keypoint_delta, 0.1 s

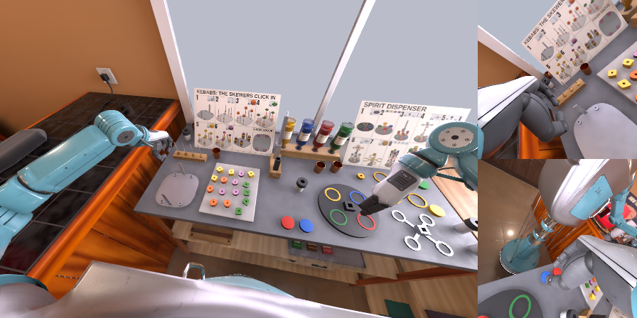R 356 419 185, 0 100 0, -89 0 -46, 10, tips 15 29 124, 16 65 125, 6 44 74. L -276 447 412, -2 100 -4, -15 -4 -99, 6, tips 18 -32 106, 18 -62 108, 6 -44 74. Base. Head 9 49. Camera 621, 0 75 66, 100 0 0

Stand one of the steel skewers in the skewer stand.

R500500500504500502496500498t499500500i499500500m500500499 L529520539498501506499499515t500500500i500500500m500500499 E500500
